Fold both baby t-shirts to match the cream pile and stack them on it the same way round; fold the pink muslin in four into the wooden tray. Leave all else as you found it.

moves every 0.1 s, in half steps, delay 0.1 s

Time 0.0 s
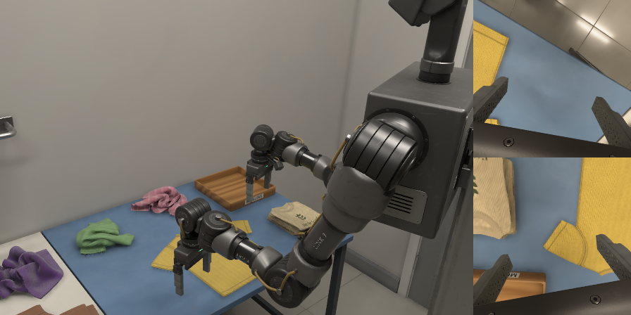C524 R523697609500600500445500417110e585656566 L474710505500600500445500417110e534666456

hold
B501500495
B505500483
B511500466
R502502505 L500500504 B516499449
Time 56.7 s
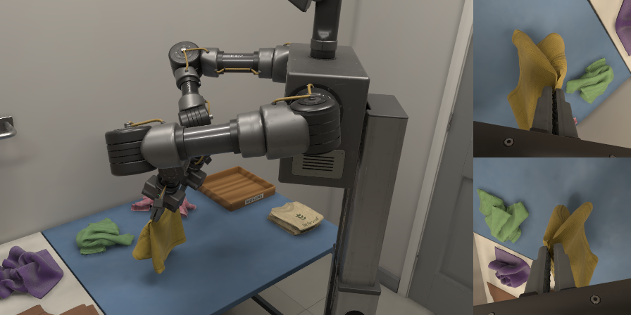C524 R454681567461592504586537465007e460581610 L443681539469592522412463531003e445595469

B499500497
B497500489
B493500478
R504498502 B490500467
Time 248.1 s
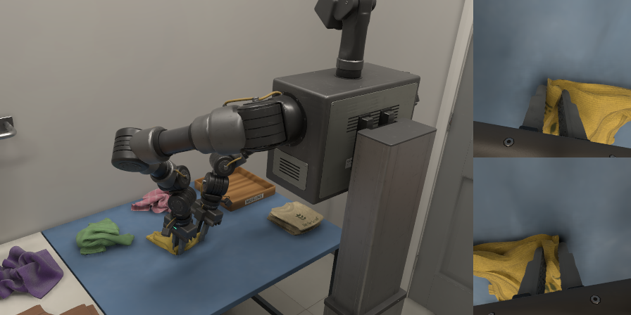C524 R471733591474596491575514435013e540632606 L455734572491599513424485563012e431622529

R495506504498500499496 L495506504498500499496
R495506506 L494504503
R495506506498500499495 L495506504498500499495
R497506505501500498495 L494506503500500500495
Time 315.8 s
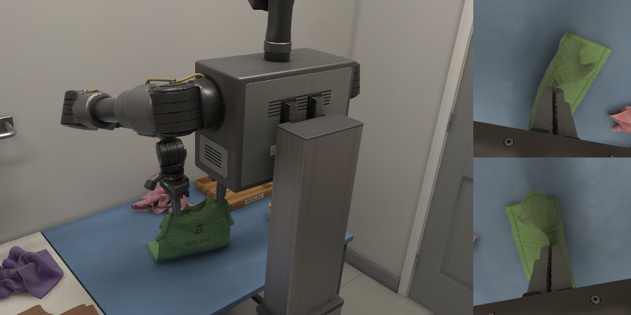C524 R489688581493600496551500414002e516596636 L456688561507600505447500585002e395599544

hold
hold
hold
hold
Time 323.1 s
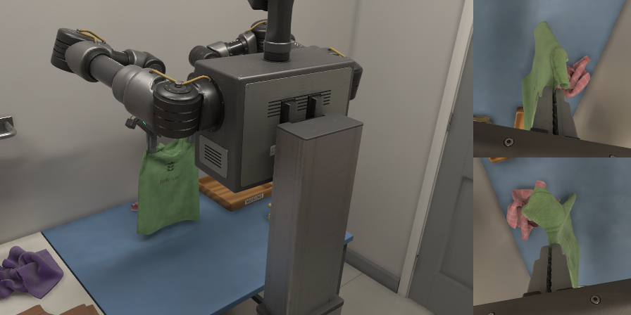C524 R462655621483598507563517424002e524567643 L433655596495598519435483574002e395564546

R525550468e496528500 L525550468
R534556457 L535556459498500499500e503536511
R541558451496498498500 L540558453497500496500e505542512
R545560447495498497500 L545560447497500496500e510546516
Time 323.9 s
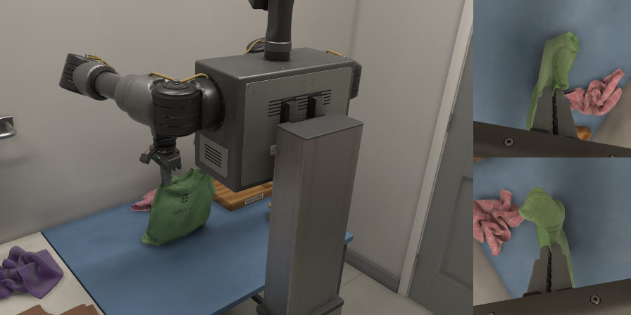C524 R477678603485599504564513424002e522584642 L448678578498599515435487575002e398583551

R544560446497494496500 L544560449497504496500
R543560448497494496500 L542560450497506496500
R542558450497494496500 L542558450496506498500e526560511
R542558450499494497500 L542558450498506499500e532560512
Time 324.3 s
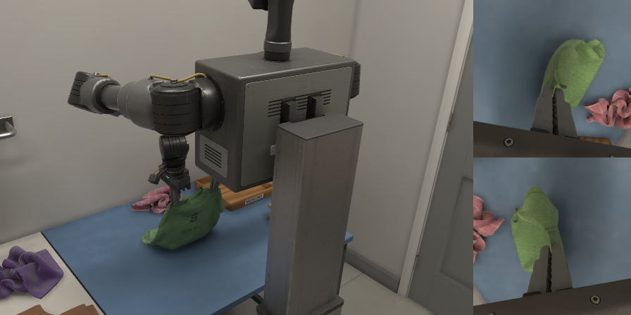C524 R486690593488599502567510426002e521596639 L456690568501599513438490578002e402596553

R543560448498492499500 L544558449500506500500
R544558449500492500500 L543558448500506500500
R545560447502494501500e494564472 L544562446501506503500
R545560447504494502500e492564467 L543562448501508503500
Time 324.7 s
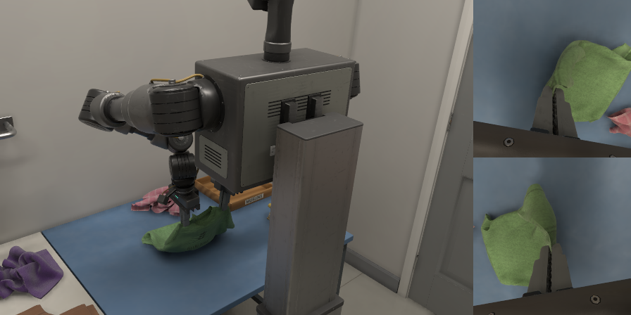C524 R495702583488599501571509430002e520609635 L465702557501599512441491580002e409609554

R545562447504492502500e497568462 L544562446503508504500
R544562449505492503500e501570460 L543560448504508505500e544590480
R542560450505492503500e513582457 L543560448506508505500e548594473
R541556451506492505500e528588458 L539556450506508505500e550584474
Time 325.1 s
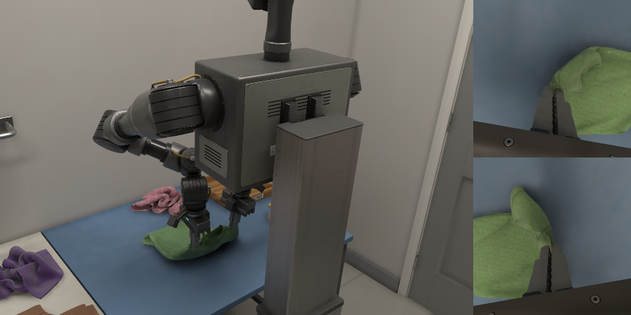C524 R504714572486599503574512433002e520624627 L474714547499599515446488583002e418627551

R540552453506492505500e529580457 L538552452505508507500e556568484
R539550455510492507500e535580453 L539550455507508508500
R535546458510492507500e536574449 L538546457509508509500
R534540461512494508500e528564449 L531542462508506511500
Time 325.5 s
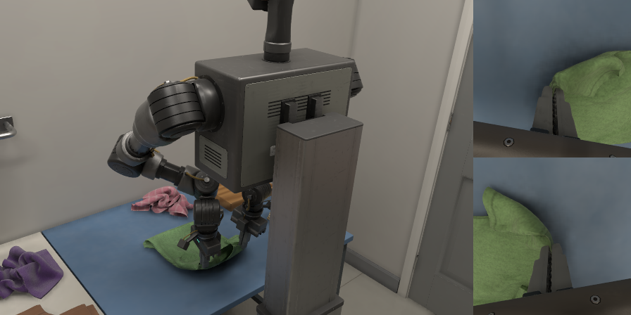C524 R511725563482598508577518438002e527640617 L481725537496598519451481585002e430640547

R525532470510494507500e524550458 L525532470509504509500
R514518482507496504500e518532473 L514520482
R507508495
L498500499499502502500
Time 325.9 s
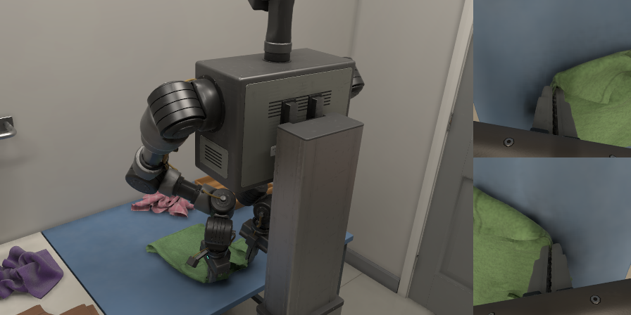C524 R516730557478597513578525442002e531647612 L486731532491597524454475585002e438646544

hold
L500500500
hold
hold
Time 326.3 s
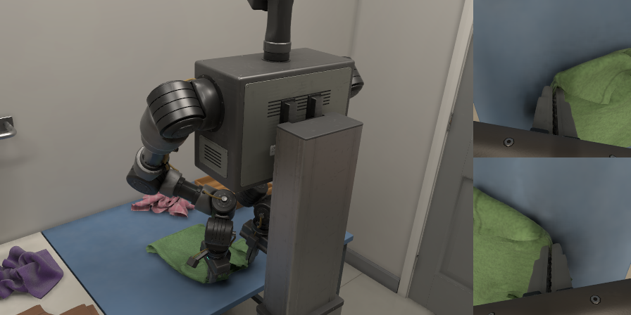C524 R516730558479597513578525442002e531647612 L486731532491597524455475586002e439647544

hold
hold
R500506500499500502500 L501504498
R501512498501500503512e512504506 L501510498500500500512
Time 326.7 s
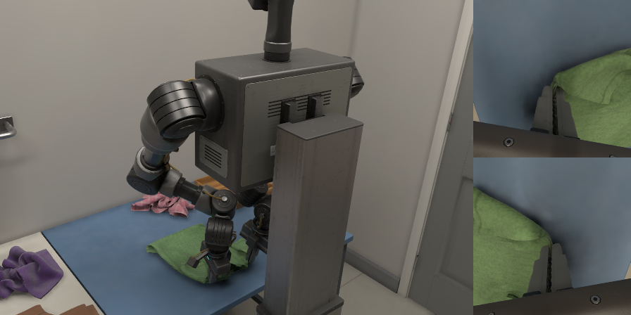C524 R516731557479597513578525442002e531647612 L486731532491597524455475586002e439647544

R501510498e512506504 L501508498
Re506504501
hold
hold
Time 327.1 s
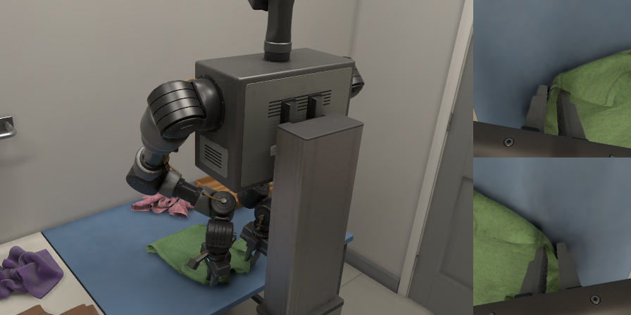C524 R516732557477597513577526442014e532648612 L486732532491597524455475586014e438647544

hold
hold
hold
hold
hold
hold
hold
hold
hold
hold
R500500500
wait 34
R500500500500500500512 L501500498500500500512
Re508504502
R501498498 L502498496
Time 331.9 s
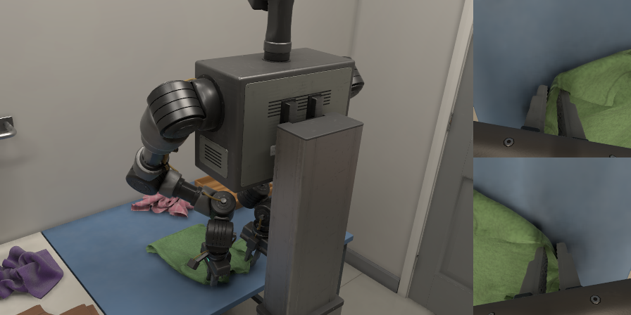C524 R516732557477597513578526442014e533648612 L486732532491597524455475586014e439647544

R506496492496500498500 L505496494499500497500
R511494488495500497500 L511494488496500495500
R515492483492500494500 L514494482492500494500
R518490478489500490500 L518492478488500492500
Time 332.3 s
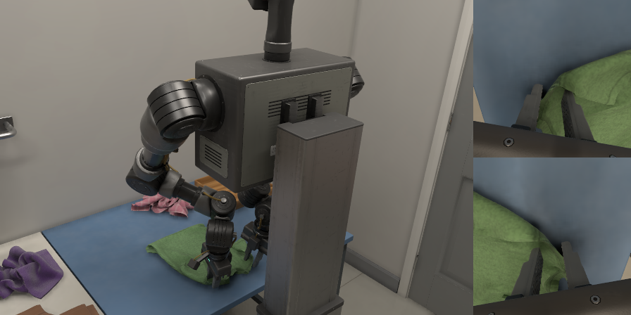C524 R517731556479597511578523442026e535649612 L487731530493597522454477586026e438647544

R515488479488500489500 L515488479488500489500
R512484486488500489500 L512484486488500489500
R506472497486502488500 L504470493488500489500
R501458503486504488500 L496456498487498486500
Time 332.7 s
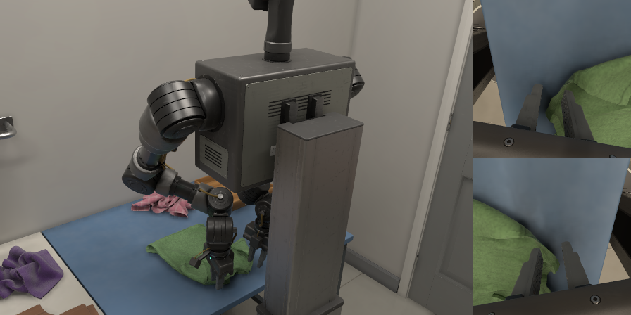C524 R520728552486599502579512440026e535648614 L490729526500599514453488588026e434645544

R499448511488506489500e474462529 L489446503488494489500
R499446515491506491500e457448532 L484446505489490490500
R494454524496500495500e453440534 L480454508494488495500
R492464532498494499500e462440534 L470464514497486496500
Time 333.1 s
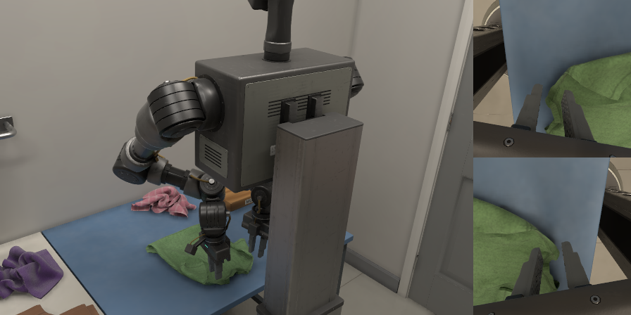C524 R520718555493600495577502437026e528639620 L488718527507600506449498586026e426637547

R485472542500484500500e483446541 L463472524498482499500
R481474551502478501500 L453476530498478499500
R476476560502472501500 L446478535498476499500
R473480565502468501500 L440480537498474499500
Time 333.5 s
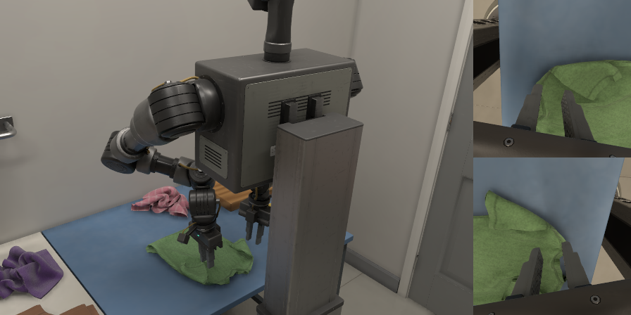C524 R517712563493600494584503446026e528628629 L480713532507600506438500578026e415630547

R470482568502466501500 L439480540498474499500
R470484568504466502500 L440482541499476497500e433468454
R471484564503468504500 L444484539499476497500e439474453
R475486557501470503506 L449488534498478499506
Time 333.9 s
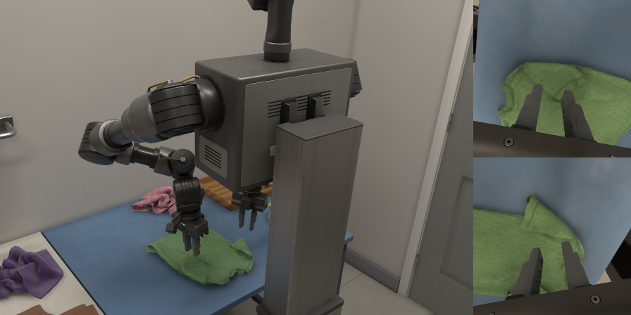C524 R511709577493600495594505468026e534619638 L468709540507600506425501566026e402622539

R481488546502476501500 L458490528498482499500
R486492536502482501500 L468492522500488500500
R492494520 L483494511500492500500
R496498507500496500500 L494498503
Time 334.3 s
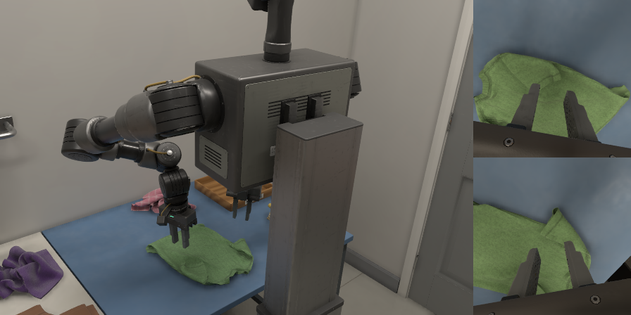C524 R507707586493600494598506483032e537615642 L460707545507600506418502557032e396618535

hold
hold
hold
hold
R491502509502494501500 L491502509500492500500
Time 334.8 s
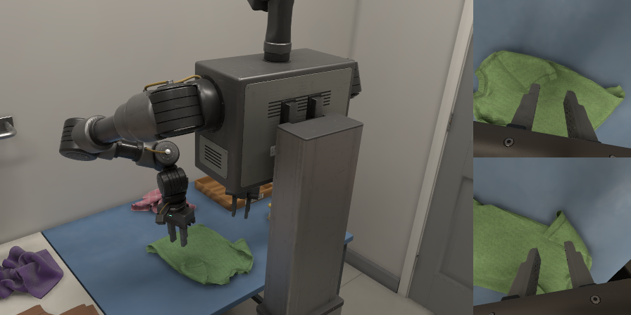C524 R507707586493600494598506483032e537615642 L459707545507600506418502557032e396618535

R481506519502488501500e495488502 L480504521498484499500
R470506527502484501500 L468506531498478499500
R465508534503482499500 L464508535497474501500
R461508536503480499500 L460510538497470501500
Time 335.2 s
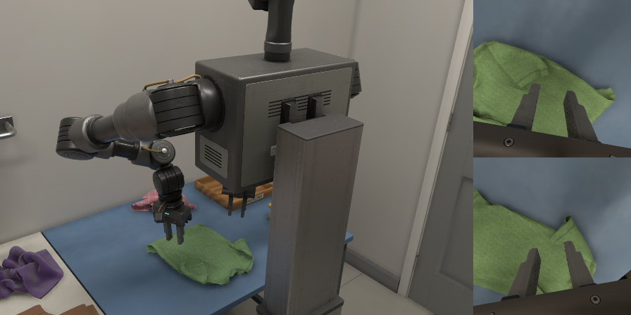C524 R502708591494600495600506493032e535612642 L454708551506600505411503545032e394617533

R460510538503478499500 L458510542496468500500
R460510538502476501500 L458510542498468499500
R458510537503476499500 L461512541497468501500
R459512535503476499500 L463512537497468501500e497494501
